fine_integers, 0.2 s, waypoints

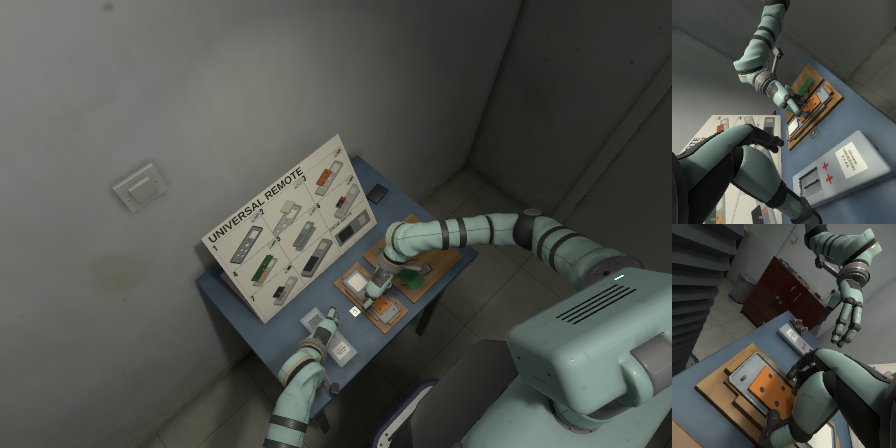R 417 -53 20, -6 5 -100, 0 100 5, 29, tips 13 11 91, 13 68 92, 5 36 62. L 433 111 81, 29 -10 -95, -31 93 -19, 81, tips 13 10 103, 18 -89 104, 3 -89 105. Base. Camera 165 281 1126, 39 -32 -86, -68 -73 -3
41694,-5274,1965,61,-30803,-741,2871,1280,1089,9088,1279,6804,9199,536,3635,6201,43256,11127,8070,-4973,28147,-2155,8060,1275,1028,10333,1784,-8899,10427,343,-8948,10526,0,0,0

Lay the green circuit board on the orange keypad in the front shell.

41704,-5298,2718,63,-30802,-743,3254,1280,689,9388,1279,7204,9499,538,3658,6165,43263,11120,8065,-4972,28148,-2143,8060,1269,1025,10334,1784,-8896,10429,343,-8945,10527,3,-18,-2
